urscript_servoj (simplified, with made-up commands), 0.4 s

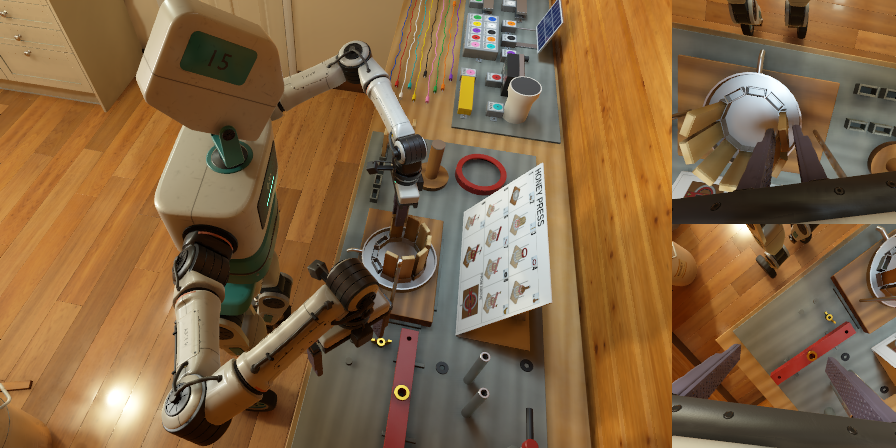R joints 136 69 -103 107 115 -113 93, 360 -360 319, 0 0 -100, 79 61 0, 128. L joints 111 24 -107 93 -71 81 -104, 468 85 162, 0 0 -100, -18 98 0, 27. Torso joints 398. Base. Camera 365 -685 1178, -5 58 -81, 100 9 0
right: servoj([2.3675, 1.2089, -1.8016, 1.8657, 2.0017, -1.9805, 1.6285])
right: rq_move(0)
left: servoj([1.9317, 0.4114, -1.8657, 1.6232, -1.2466, 1.4142, -1.8192])
left: rq_move(202)
set_torso([0.398])
set_base([0.000, 0.000, 0.0000])

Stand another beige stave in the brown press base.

left: servoj([1.9403, 0.4120, -1.8582, 1.6198, -1.2385, 1.4261, -1.8214])
set_base([0.000, 0.000, 0.0001])
